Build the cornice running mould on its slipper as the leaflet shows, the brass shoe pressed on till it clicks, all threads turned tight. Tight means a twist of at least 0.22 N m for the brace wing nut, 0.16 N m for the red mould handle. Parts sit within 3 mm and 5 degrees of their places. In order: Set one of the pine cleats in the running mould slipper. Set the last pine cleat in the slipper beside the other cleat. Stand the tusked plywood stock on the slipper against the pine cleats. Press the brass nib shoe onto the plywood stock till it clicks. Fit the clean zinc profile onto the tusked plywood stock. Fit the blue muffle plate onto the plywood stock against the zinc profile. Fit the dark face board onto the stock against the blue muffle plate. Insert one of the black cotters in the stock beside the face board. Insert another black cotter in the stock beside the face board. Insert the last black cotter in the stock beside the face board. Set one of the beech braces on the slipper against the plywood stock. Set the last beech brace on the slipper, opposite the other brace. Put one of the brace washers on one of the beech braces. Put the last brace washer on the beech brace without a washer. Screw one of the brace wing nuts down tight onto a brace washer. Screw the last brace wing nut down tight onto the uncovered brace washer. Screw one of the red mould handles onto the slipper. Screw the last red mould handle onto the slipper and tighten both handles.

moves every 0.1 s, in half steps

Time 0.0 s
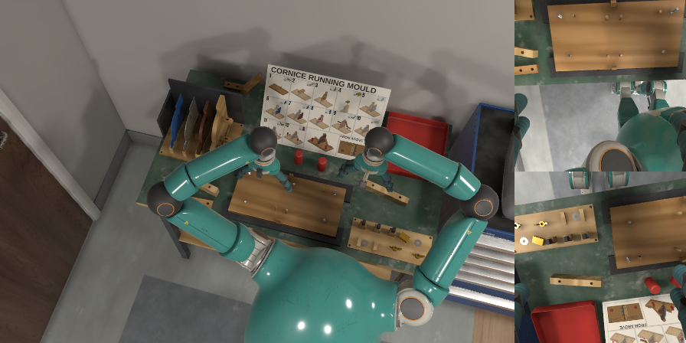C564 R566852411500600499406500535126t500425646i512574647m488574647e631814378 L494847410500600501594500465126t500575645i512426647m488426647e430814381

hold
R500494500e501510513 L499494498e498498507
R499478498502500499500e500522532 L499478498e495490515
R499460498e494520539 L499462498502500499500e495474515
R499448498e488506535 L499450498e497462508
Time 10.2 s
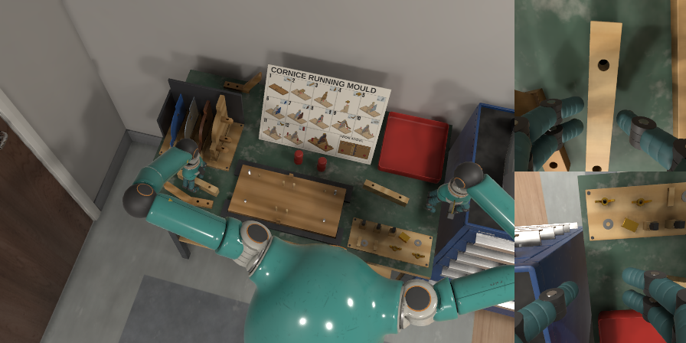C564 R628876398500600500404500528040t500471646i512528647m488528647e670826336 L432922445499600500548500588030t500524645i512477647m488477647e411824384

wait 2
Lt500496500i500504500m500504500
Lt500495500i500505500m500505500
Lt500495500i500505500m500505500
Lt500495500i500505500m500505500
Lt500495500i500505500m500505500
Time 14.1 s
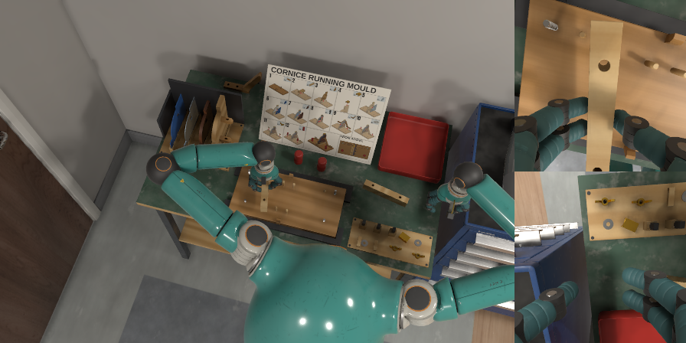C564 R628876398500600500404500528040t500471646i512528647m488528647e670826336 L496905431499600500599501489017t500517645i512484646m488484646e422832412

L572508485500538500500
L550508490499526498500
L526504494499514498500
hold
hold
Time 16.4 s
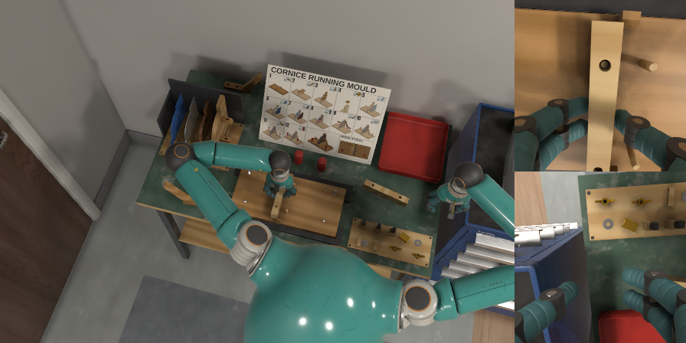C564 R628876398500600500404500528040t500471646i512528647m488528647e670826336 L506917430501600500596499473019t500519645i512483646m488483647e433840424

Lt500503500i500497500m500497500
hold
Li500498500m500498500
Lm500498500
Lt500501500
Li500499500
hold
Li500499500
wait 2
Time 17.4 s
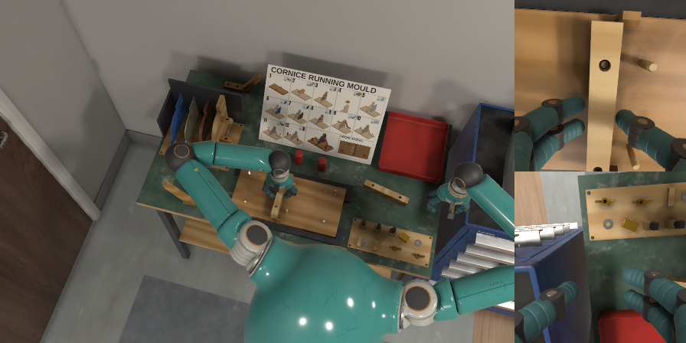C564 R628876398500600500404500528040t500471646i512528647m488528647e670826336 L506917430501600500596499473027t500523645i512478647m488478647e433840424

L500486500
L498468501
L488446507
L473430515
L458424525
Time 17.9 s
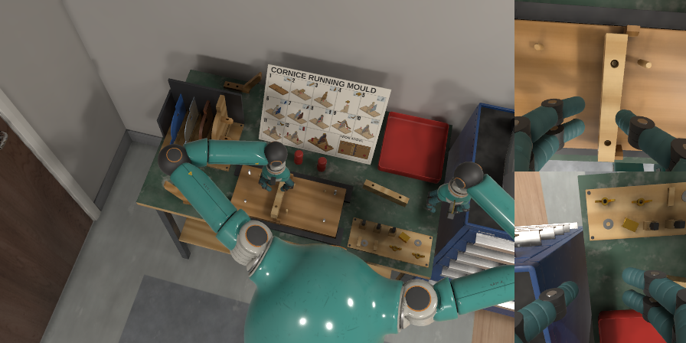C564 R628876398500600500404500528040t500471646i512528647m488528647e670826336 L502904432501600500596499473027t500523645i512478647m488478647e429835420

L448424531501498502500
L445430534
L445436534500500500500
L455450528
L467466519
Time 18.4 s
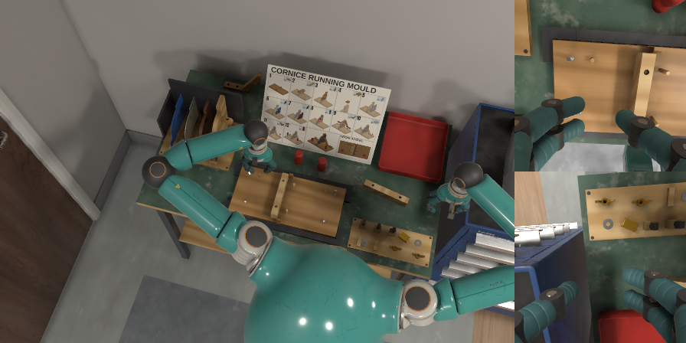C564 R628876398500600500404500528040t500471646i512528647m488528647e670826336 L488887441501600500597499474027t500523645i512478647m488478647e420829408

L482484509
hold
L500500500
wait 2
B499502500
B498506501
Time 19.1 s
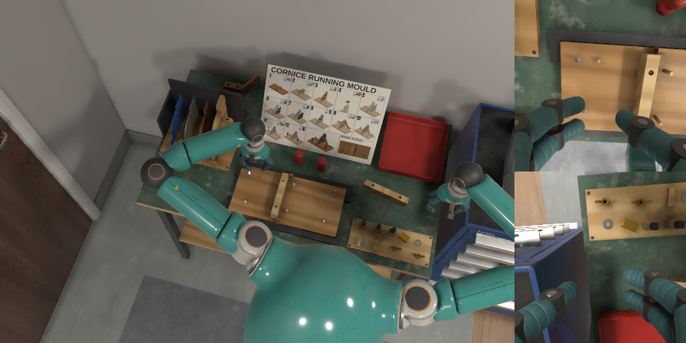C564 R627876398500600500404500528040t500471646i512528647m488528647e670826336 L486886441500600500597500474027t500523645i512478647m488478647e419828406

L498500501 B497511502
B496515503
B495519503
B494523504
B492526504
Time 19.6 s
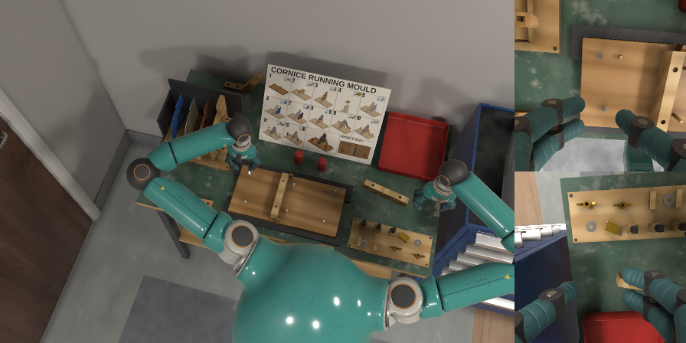C564 R616876401500600500404500526040t500471646i512528647m488528647e661826339 L474886442500600500597500475027t500523645i512478647m488478647e410828406

B491529505
B491532506
B491534506
B490536506
B489537506
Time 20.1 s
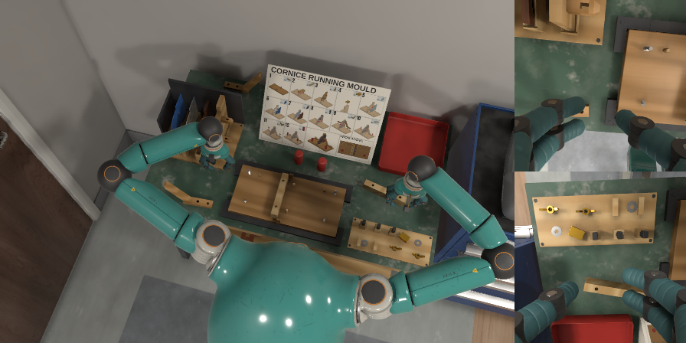C564 R596876404500600500403500524040t500471646i512528647m488528647e642826343 L453886442500600500597500478027t500523645i512478647m488478647e390828405

B489538506
B489538506
B490537507
B490537507
B490536506
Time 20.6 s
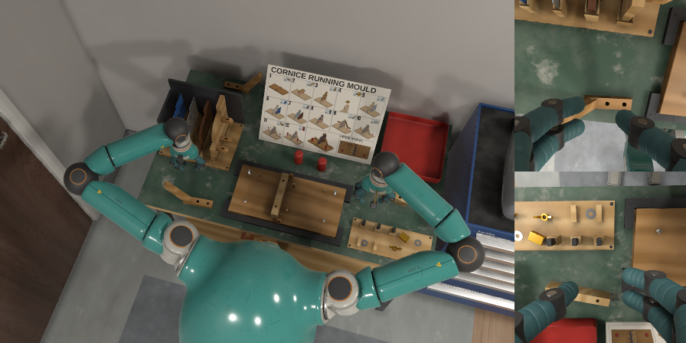C564 R572876407500600500402500522040t500471646i512528647m488528647e620826347 L429886442500600500598500480027t500523645i512478647m488478647e366828403

B490533505
B491531505
B492528505
B493526505
B494522504
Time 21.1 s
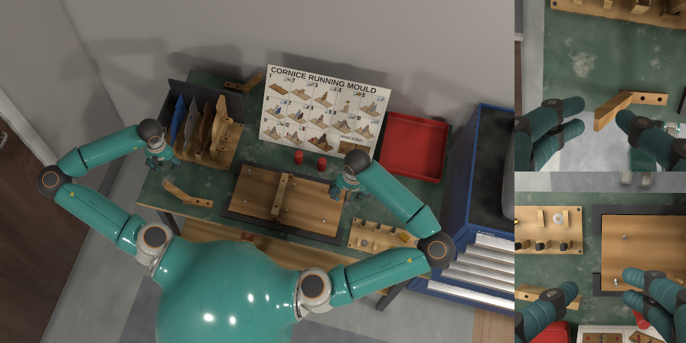C564 R554876409500600500402500520040t500471646i512528647m488528647e603826350 L410886441500600500598500482027t500523645i512478647m488478647e348828401

B495518503
B496514502
B497509502
B498505501
hold
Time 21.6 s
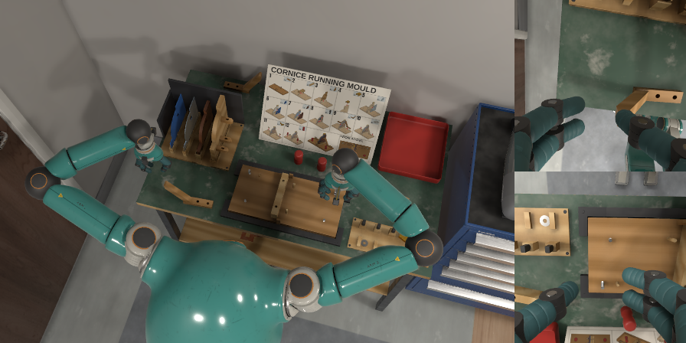C564 R548876410500600500402500519040t500471646i512528647m488528647e596826351 L403886441500600500598500482027t500523645i512478647m488478647e340828400

hold
hold
hold
hold
R513506506500516500500
R529512515500532500500
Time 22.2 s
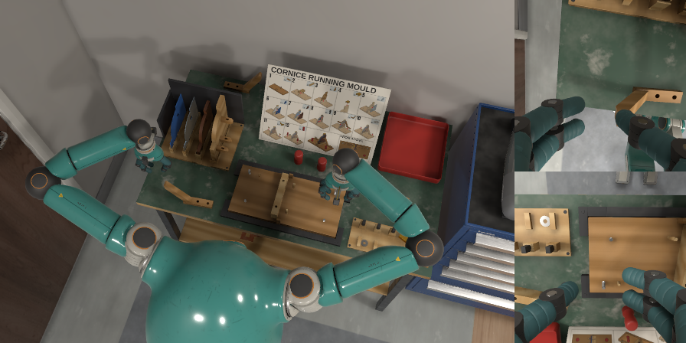C564 R549876410500600500403500524040t500471646i512528647m488528647e596826351 L404886441500600500598500482027t500523645i512478647m488478647e340828400

R545520521500546500500
R554524524500558500500
R558526527500562500500
R556528528500562500500
R556532528500562500500
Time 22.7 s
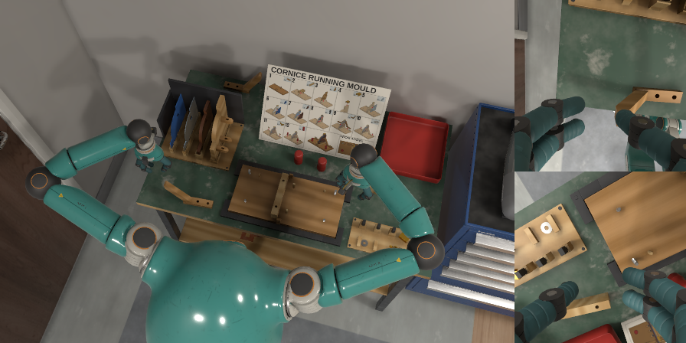C564 R563883417500600499427500569040t500471646i512528647m488528647e597829350 L404886441500600500598500482027t500523645i512478647m488478647e340828400

R558536527502562499500
R558540527502562499500e501510504
R557544525500562500500e500508506
R555546526500562500500e501512508
R556550528502560499500e501516513
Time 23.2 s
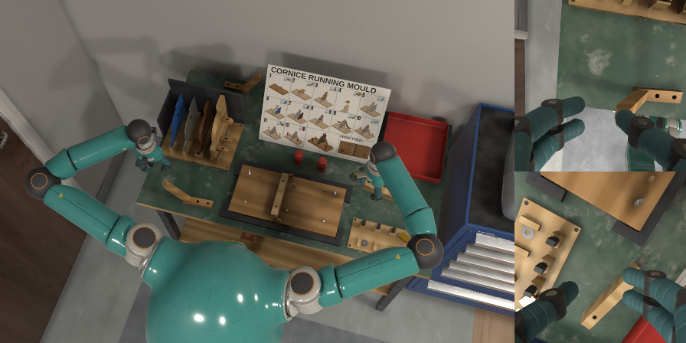C564 R578894424500600499478501598040t500471646i512528647m488528647e597832351 L404886441500600500598500482027t500523645i512478647m488478647e340828400

R556554528502560499500e499518515
R555556526500562500500
R555556526500560500500
R551552526502554499500
R541544518502544499500
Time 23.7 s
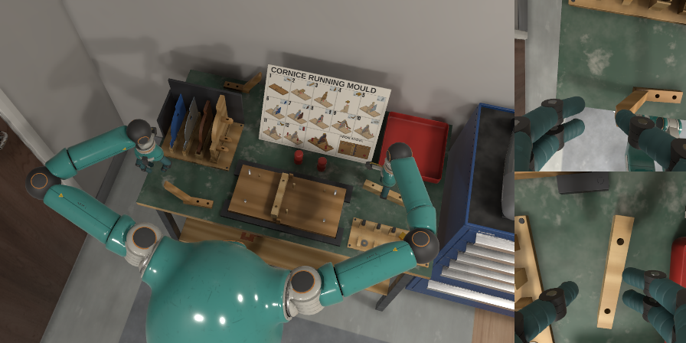C564 R593909431499600499533501594040t500471646i512528647m488528647e597838357 L404886441500600500598500482027t500523645i512478647m488478647e340828400

R528532513502532499500
R513516506501516497500
hold
R500500500500500500500
hold
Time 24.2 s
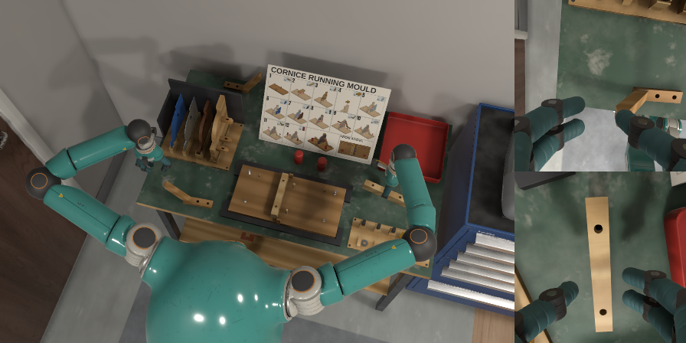C564 R597913433500600500547500588040t500471646i512528647m488528647e597841359 L404886441500600500598500482027t500523645i512478647m488478647e340828400

hold
R498514501t500504500i500496500m500496500
R496528501500498500500t500505499i500496499m500496499
R496532501t500503500i500496500m500496500
R498528501t500505499i500496499m500496499
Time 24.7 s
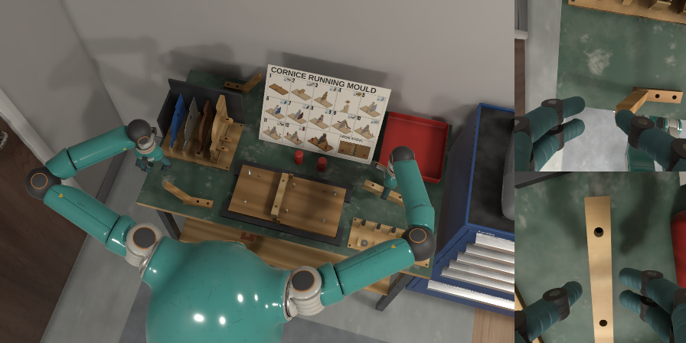C564 R596918433499600500546500589033t500475645i512525646m488525646e597843360 L404886441500600500598500482027t500523645i512478647m488478647e340828400

R500524500t500500501i500499500m500499500
R500518500t500499500
R500510500
hold
hold
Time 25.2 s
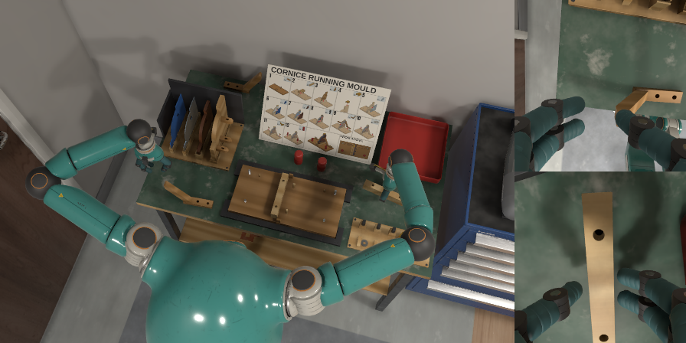C564 R596922433499600500546500589032t500475645i512523646m488523646e597844360 L404886441500600500598500482027t500523645i512478647m488478647e340828400

hold
Rt500505500i500495500m500495500
hold
hold
Rt500505500i500495500m500495500
Rt500505500i500495500m500495500
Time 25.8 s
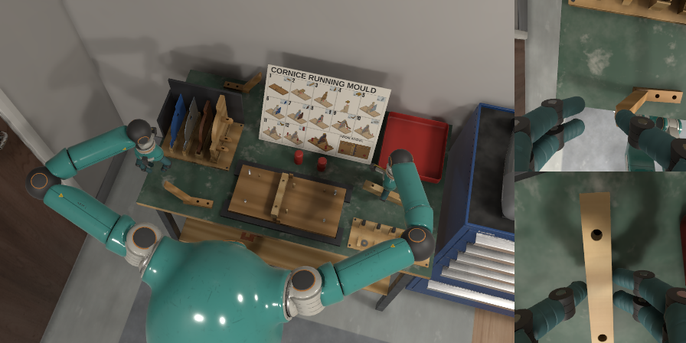C564 R596922433499600500546500589020t500481645i512518647m488518647e597844360 L404886441500600500598500482027t500523645i512478647m488478647e340828400

Rt500505500i500495500m500495500
Rt500503499i500498499m500498499
Rt500508496i500494497m500494497
Rt500514494i500490496m500490496
Rt500515494i500489496m500489496
Ri500489496m500489496
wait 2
R500492500
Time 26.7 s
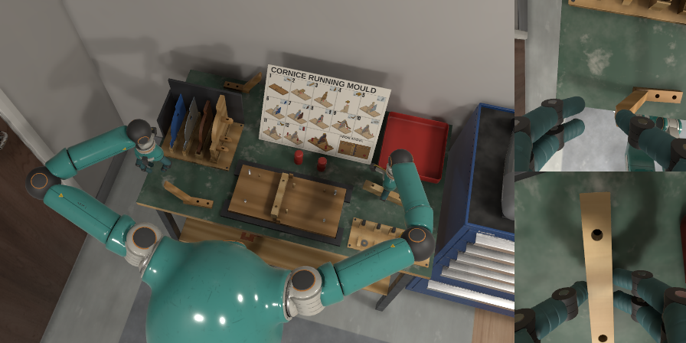C564 R596922433499600500546500589017t500483645i512517646m488517646e597844360 L404886441500600500598500482027t500523645i512478647m488478647e340828400

R500484500
R500472500
R500466500e498480501
R501472502
R500482500
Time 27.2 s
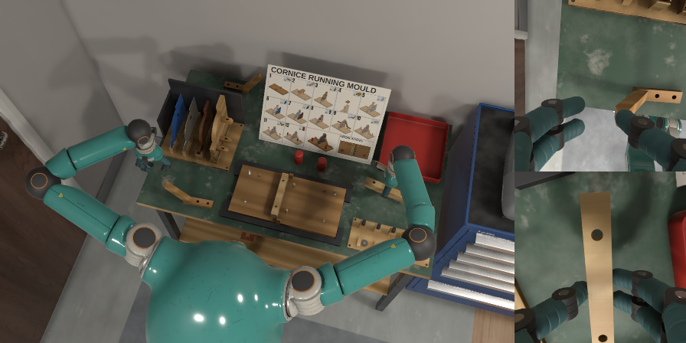C564 R596915433500600500546500589017t500483645i512517646m488517646e596841359 L404886441500600500598500482027t500523645i512478647m488478647e340828400

hold
R500496500
hold
hold
R478490498500486500500
R451480495500470500500
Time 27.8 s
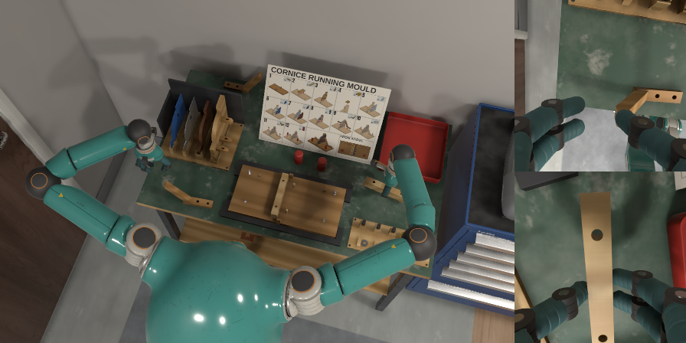C564 R595914433499600500542501591017t500483645i512517646m488517646e596840359 L404886441500600500598500482027t500523645i512478647m488478647e340828400

R428470496500456500500
R412466493500446500500
R405470492500440500500
R403474492501440502500
R403482492501440502500e490486519
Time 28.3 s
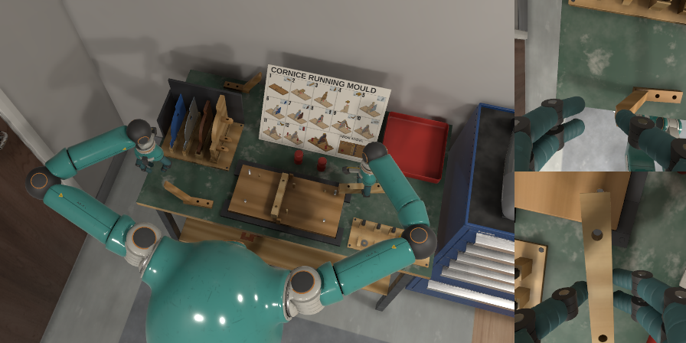C564 R572906431500600500494500600017t500483645i512517646m488517646e596837360 L404886441500600500598500482027t500523645i512478647m488478647e340828400

R403486492500440500500
R403488492500440500500
R404492494501442502500
R403496492501440502500
R403498492500440500500
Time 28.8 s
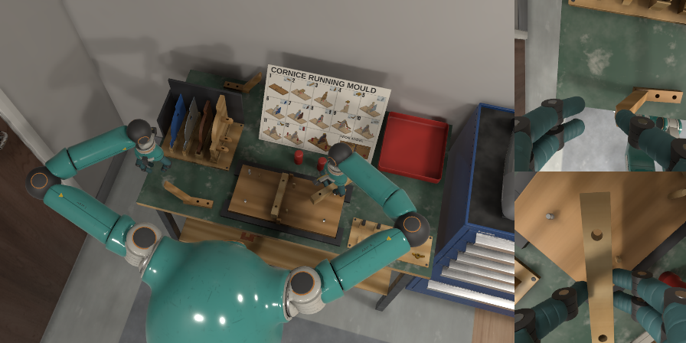C564 R545903429499600501442499581017t500483645i512517646m488517646e591836368 L404886441500600500598500482027t500523645i512478647m488478647e340828400

R403502492500440500500
R404504494501442502500e466504552
R405508494499442503500e461500554
R414508493498446501500
R433508494500458500500
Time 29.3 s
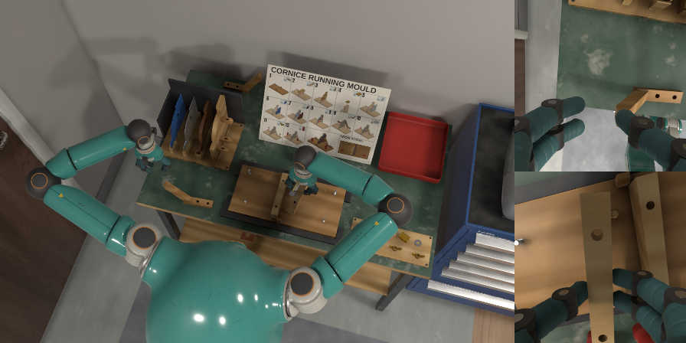C564 R520904427498600500408499539017t500483645i512517646m488517646e582837383 L404886441500600500598500482027t500523645i512478647m488478647e340828400

R454506496501472502500
R476504499501486502500
hold
hold
hold
hold
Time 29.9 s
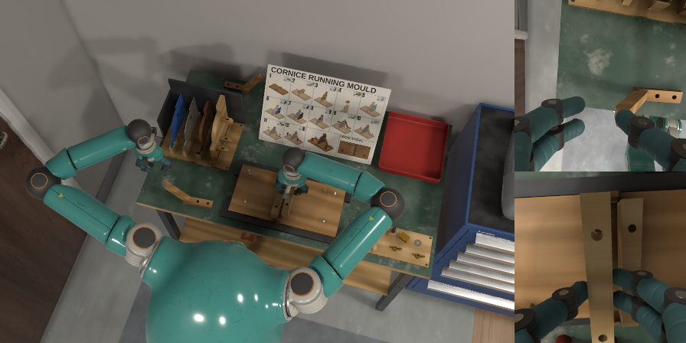C564 R513905426498600500404498526017t500483645i512517646m488517646e579839386 L404886441500600500598500482027t500523645i512478647m488478647e340828400

R500506500
R499514498
R499520498
R500522500
R500526500
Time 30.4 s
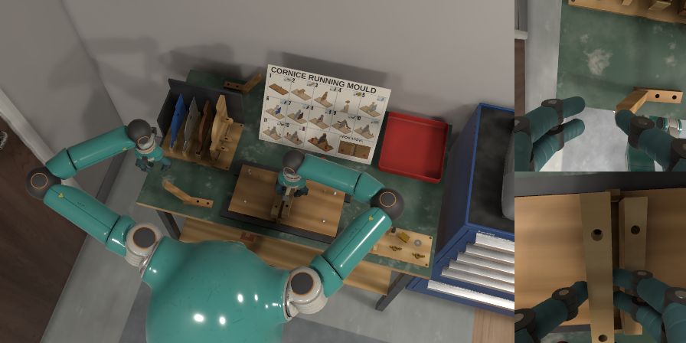C564 R513909426498600500404498526017t500483645i512517646m488517646e579841387 L404886441500600500598500482027t500523645i512478647m488478647e340828400

R500528500
R500526500
R500518500
R500510500
hold
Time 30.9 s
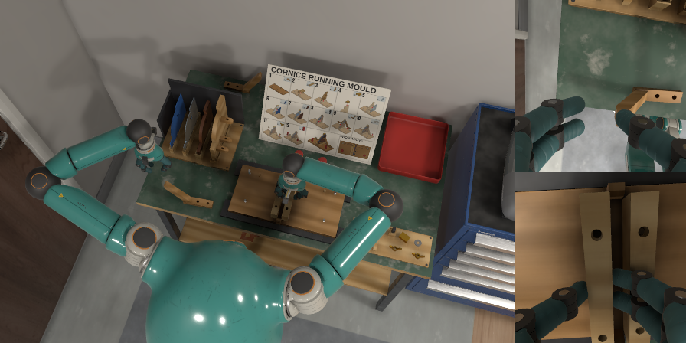C564 R514915426498600500404498526017t500483645i512516646m488516646e579844387 L404886441500600500598500482027t500523645i512478647m488478647e340828400

hold
Rt500507497i500494498m500494498
Rt500501500i500500501m500500501
R500502500499500498500t500499500i500502500m500502500
Rt500498500i500503500m500503500
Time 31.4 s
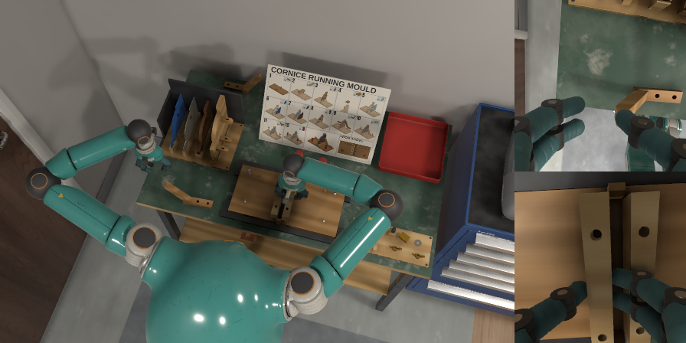C564 R514915426498600500404498526019t500481646i512517646m488517646e579844387 L404886441500600500598500482027t500523645i512478647m488478647e340828400

Rt500497500i500504500m500504500
hold
Ri500504501m500504501
Ri500505501m500505501
R498500501
R498496501i500506501m500506501
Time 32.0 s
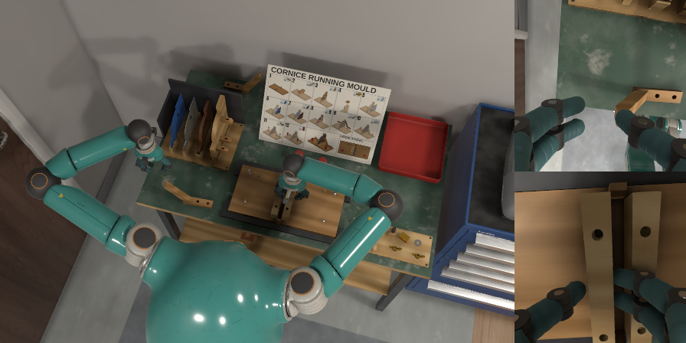C564 R514914426498600500404498526023t500478646i512519646m488519646e579844387 L404886441500600500598500482027t500523645i512478647m488478647e340828400

R498494501
R498492501i500505501
R498492501
Rm500503500
Rm500501500
Ri500499500m500498500
hold
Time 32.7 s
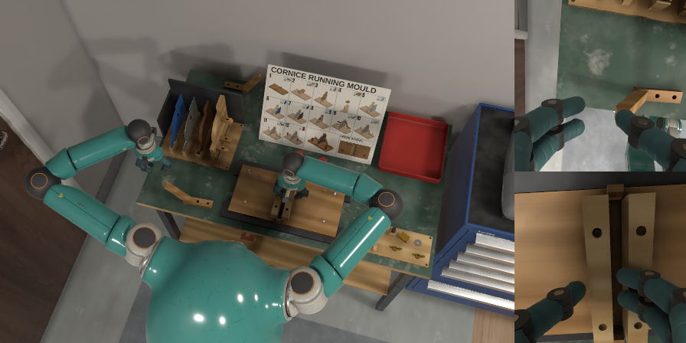C564 R514913426498600500404498526028t500478646i512523647m488523646e578843387 L404886441500600500598500482027t500523645i512478647m488478647e340828400

R500492500t500496500i500502500m500501500 L509494507502500499500
R500478500 L524486523504502499500
R522472491500512500500m500503500 L544476541506502500500
R560478479500536500500e543478449 L560468556510502498500
R589484470500554500500e556476427 L569466563512504498500
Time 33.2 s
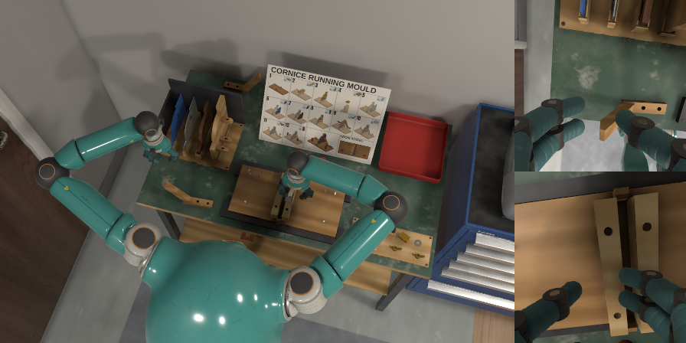C564 R519908424499600500408499538033t500474646i512525647m488525646e583840382 L412881449501600505598500481027t500523645i512478647m488478647e346829410

R596488465500560500500e558478416 L571470563512504498500
R598492465498560501500 L570478565512504498500
R596494465498560501500 L571486567512504498500
R596496465500560500500 L573492568512504498500
R596498465499558498500 L573498568514504497500e566506550
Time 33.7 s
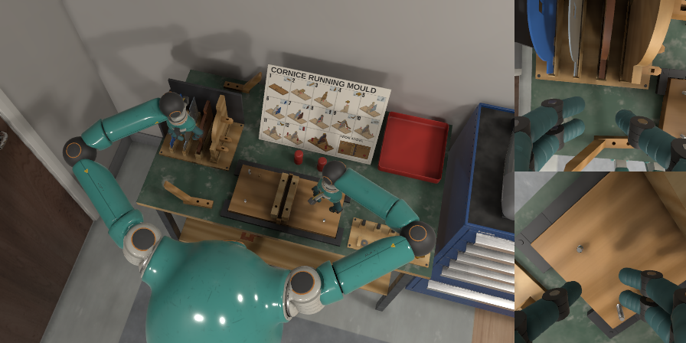C564 R546906415498600501442498582034t500474646i512525647m488525646e596835358 L432876467504599515597500477027t500523645i512478647m488478647e363832427

R598500465499558498500 L573506566514504497500e563506542
R597502467497560499500 L567510564514504497500e561508536
R597504467498560501500 L559512554512504498500e554506529
R597502467500560500500 L544510543e539506519
R596502465499560498500 L527508526506502498500
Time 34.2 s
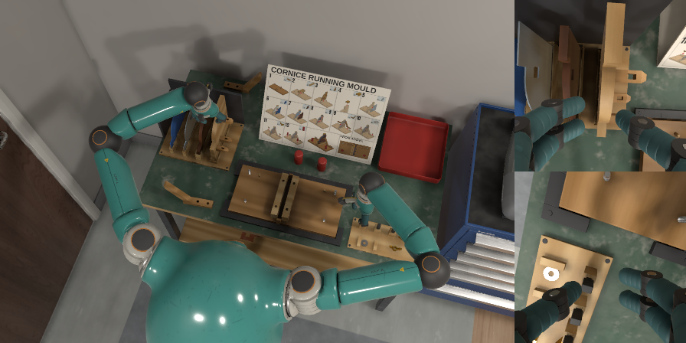C564 R572906406499600501495499600034t500474646i512525647m488525646e600832337 L449878482506597524597500474027t500523645i512478647m488478647e379833436

R595504463497560499500 L511506511
R596500465500560500500
R596502465500558500500
R591514469500554500500
R578532474499548498500
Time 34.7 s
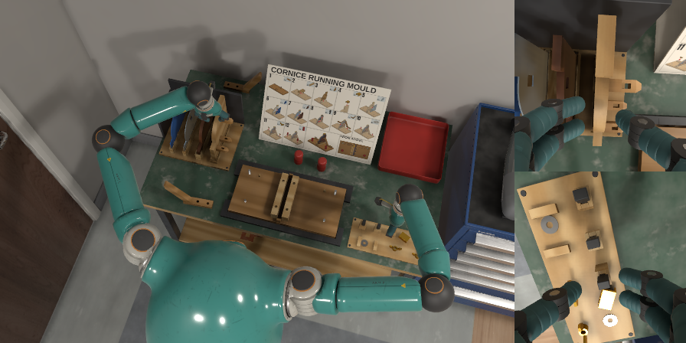C564 R598908397499600500548500588034t500474646i512525647m488525646e600831323 L451879484507596525596500474027t500523645i512478647m488478647e380834436

R562542478499538498500
R545540483500528500500
R526526490500516500500
R511512496
R502502499499502498500
